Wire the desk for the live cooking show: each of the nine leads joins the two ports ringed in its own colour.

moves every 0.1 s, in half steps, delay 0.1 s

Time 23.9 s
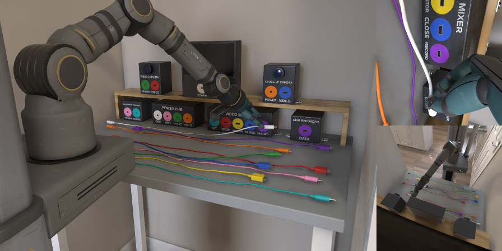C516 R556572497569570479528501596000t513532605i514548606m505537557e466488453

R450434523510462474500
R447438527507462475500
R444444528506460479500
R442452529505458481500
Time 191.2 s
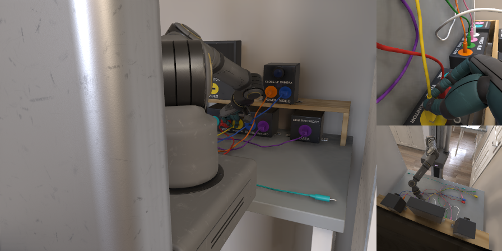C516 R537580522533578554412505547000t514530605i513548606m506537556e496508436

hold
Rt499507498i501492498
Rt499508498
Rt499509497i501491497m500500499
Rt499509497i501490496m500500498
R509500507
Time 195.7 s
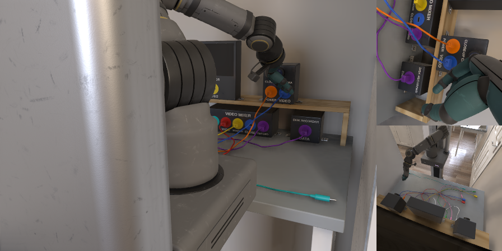C516 R572541464567575499496505600011t513523605i513555605m505536563e474475418

R558528390501540498500e512516518
R546538388501538498500e509524521
R530552386501532498500e504534528
R518562385501530498500e503544534
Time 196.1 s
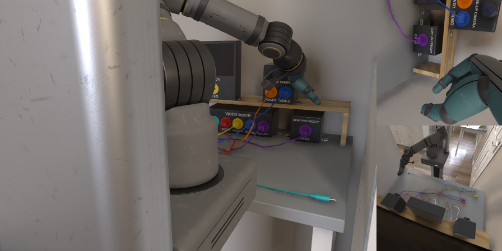C516 R580545448566574486516504599011t513523605i513555605m505536563e476477420

R508570382499526498500e504554538
R504574383498526499500e511562541
R502576382500524500500e522568541
R503574387500524500500
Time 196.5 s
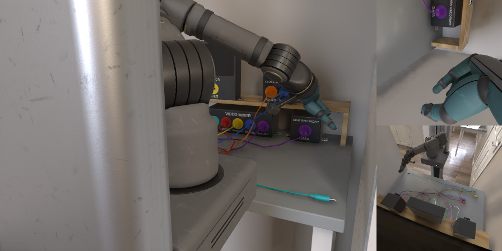C516 R582558425563573474534504594011t513523605i513555605m505536563e478488428

R502562403500520500500
R503548424500516500500
R501530452500510500500
R501516475
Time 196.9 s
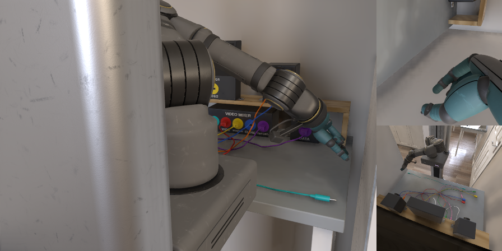C516 R583567411560573468543504590011t513523605i513555605m505536563e482495432

R501506490500502500500
R501502496
hold
hold
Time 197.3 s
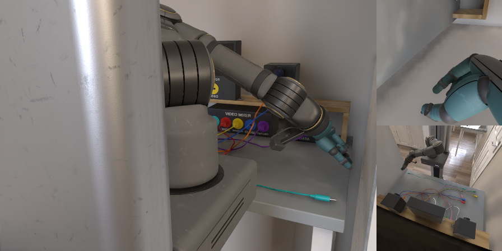C516 R583569407559573467545504589011t513523605i513555605m505536563e484497433

hold
B499504500
B498516500
B496531500
B493545500
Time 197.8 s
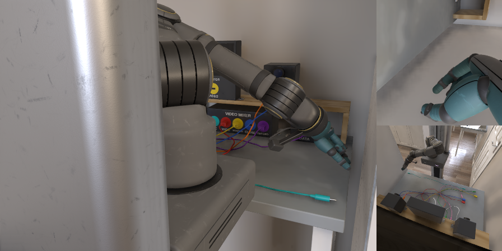C516 R581570408559574467545504589011t513523605i513555605m505536563e481497434

B492552500
B492552500
B493546500
B495534500
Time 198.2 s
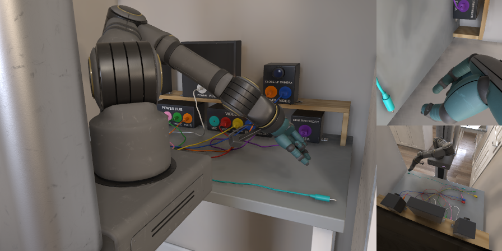C516 R558569416559573467545504589011t513523605i513555605m505536563e457497442

B497518500
hold
hold
hold
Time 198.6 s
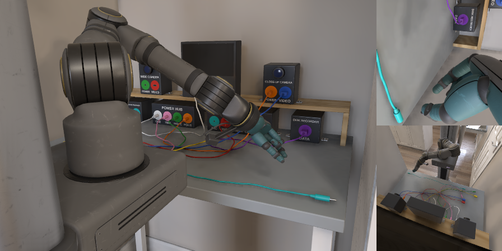C516 R551569418559573467545504589011t513523605i513555605m505536563e453497444

hold
hold
hold
R507502498
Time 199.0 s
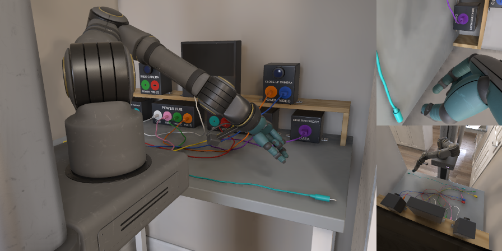C516 R551569418559573467545504589011t513523605i513555605m505536563e453497443

R534510483
R564520466
R576536459
R569548463e592554512
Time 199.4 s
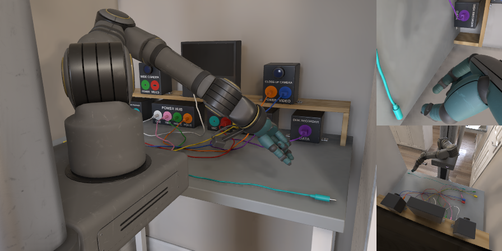C516 R558571415559573467546504589011t513523605i513555605m505536563e464501445

R544550475e562552507
R522546488e534548503
R507534496e513526504
R502520499
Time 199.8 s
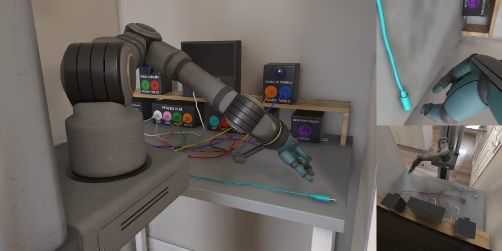C516 R565578411559573467545504589011t513523605i513555605m505536563e471508446

R500508500
hold
hold
hold
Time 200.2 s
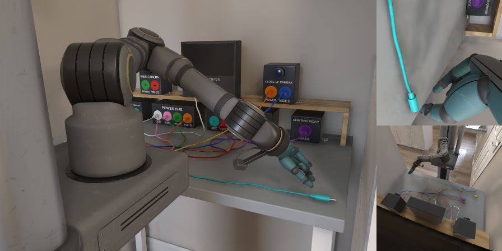C516 R565581411559573467546504589011t513523605i513555605m505536563e472509446

hold
R507520498
R510536494
R512544493
R510538494
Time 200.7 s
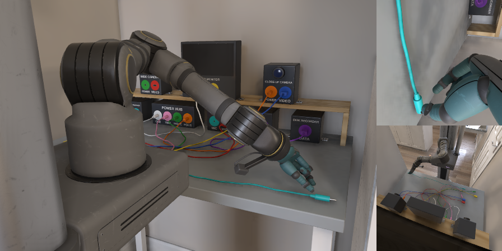C516 R566584411559573467545504589011t513523605i513555605m505536563e474511446

R507526498
R504516499
hold
hold
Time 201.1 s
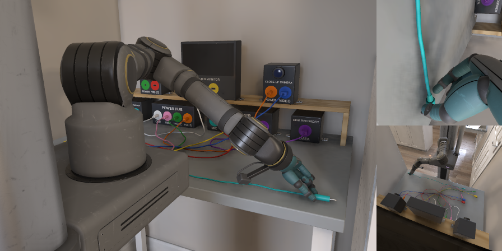C516 R567589410559573467545504589011t513523605i513555605m505536563e476515446

hold
Rt500504500i500499500
Rt500506500i500496501
hold
Rt500505500i500495500
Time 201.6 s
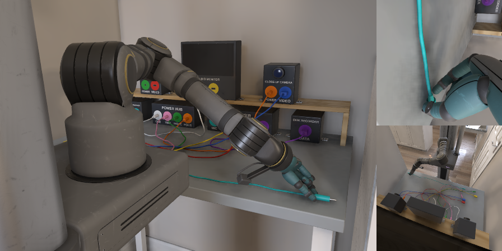C516 R567589410559573467545504589005t513528605i513553606m505536563e476515446

R501500498t500505500i501492500
Rt500505500i501493500
Rt500502499i501496499
Rt500505498i501494497m500500499
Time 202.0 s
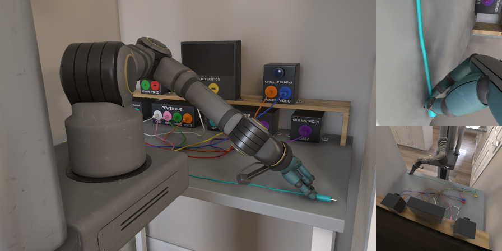C516 R567589410559573467545504589000t513531605i513549607m505536563e476515446

Rt500507497i501493496m500500497
R500496500i501493498
R502490501t501505499i501496499m500500497
R502480501m500500497
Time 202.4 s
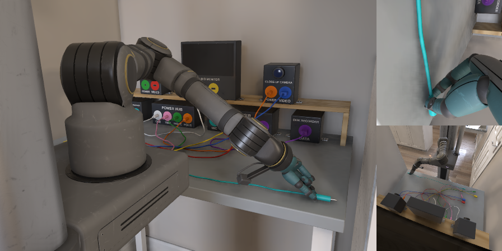C516 R567588410559573467545504589000t513532604i513548606m505537560e476515446

R500472500e492490500
R500470500e489488501
R500474500e491484502
R500480500e496488499
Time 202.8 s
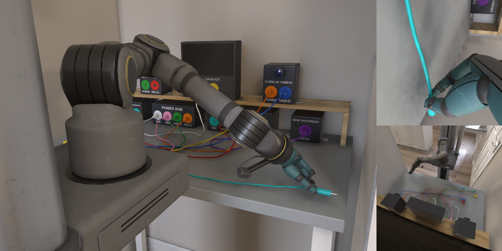C516 R567585410559573467545504589000t513532605i514548606m505537558e475513446

R502488501e498494499
Re498494501
hold
hold
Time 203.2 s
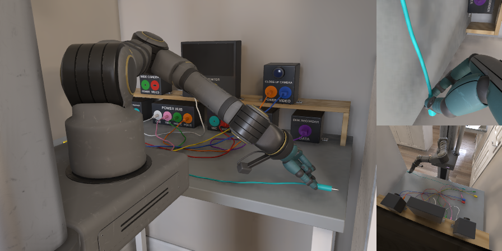C516 R567582410559573467546504589000t513532605i514548606m505537558e475511446

hold
R497472539490488506500
R495444576480476511500
R489422605475466516500e444418492
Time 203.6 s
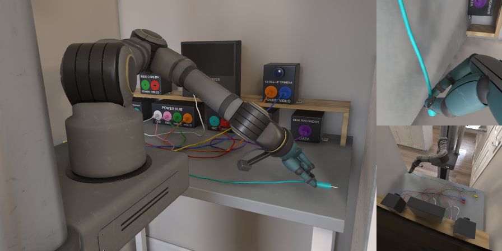C516 R567581413559573467542507590000t513532605i514548606m505537558e474510446

R485420610474464518500e446420487
R476428607477462516500e449432483
R464440604482460514500e449444483
R447456599489456509500e449458483
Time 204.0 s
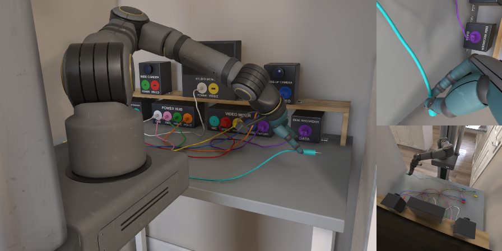C516 R563567434559574470518524595000t513532605i514548606m505537558e463495444

R434472596495454509500e448468485
R424484593502452507500e450476486
R418492591504452507500e450482486
R415496588507450506500e454484485
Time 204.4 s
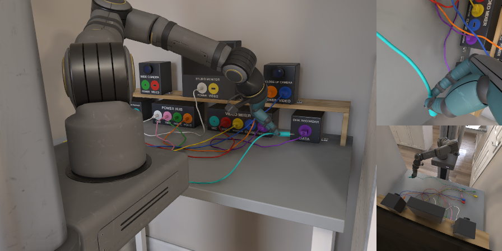C516 R552563448562576483494526596000t513532605i514548606m505537558e456491442

R413498588507450506500e461484485
R413498588509450507500e463486485
R414498590507450506500e473488486
R414498590506450508500e474492489
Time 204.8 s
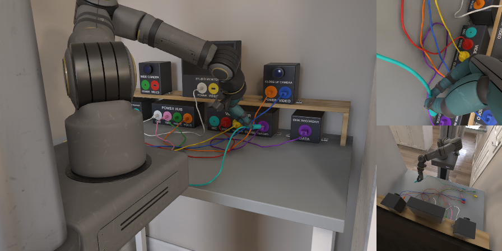C516 R536563466561579506463521590000t513532605i514548606m505537558e447488439

R416496591506450508500e482492491
R418498591509452507500e487498494
R422504592509452507500e494502498
R434510596511456505500e504512507
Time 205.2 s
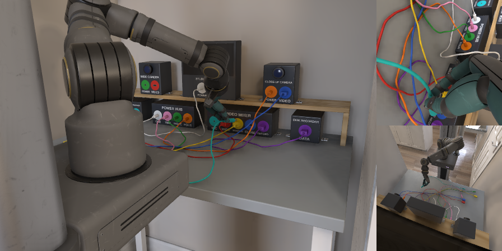C516 R521563482554580526439516577000t513532605i514548606m505537558e444487437

R446518601511458505500e516524517
R461530608515464504500
R474540615517468505500
R487550621520472504500
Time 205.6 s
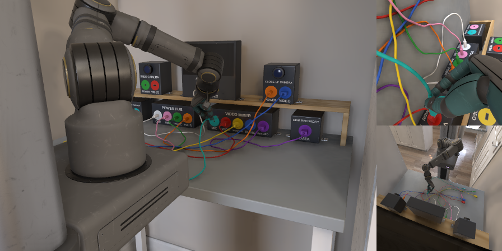C516 R513567500544579543423509563000t513532605i514548606m505537558e448492441

R496556624520474504500t502506498i500494498m500500499
R505558622520478504500e572582531
R510554613518482503500t500507498i501492498m500500498
R513542587512488501500
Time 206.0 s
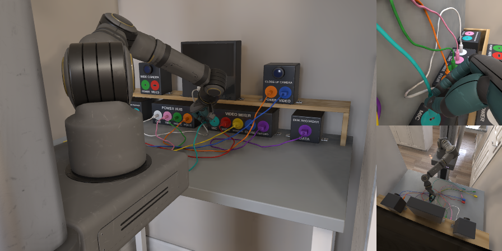C516 R513576521536575556414502552000t514532605i513548606m505537557e460505446

R517530559m500501498
R515516533t500508497i501492497
R510508517502500501500
R506502508t500507498i501493498
